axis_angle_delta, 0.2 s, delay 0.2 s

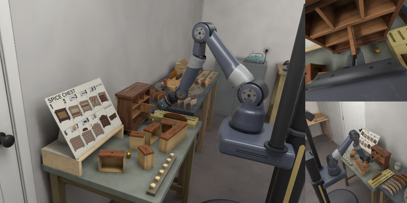R 585 -98 132, 77 0 -64, 0 -100 0, 8. Base. Camera 103 1152 685, 34 -88 -35, -92 -38 5

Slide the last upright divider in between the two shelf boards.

position: 1.0 0.0 0.1; rotation: -0.04 -1.00 0.07 0.3; gripper: 0.0
base: 0.0 0.0 0.0
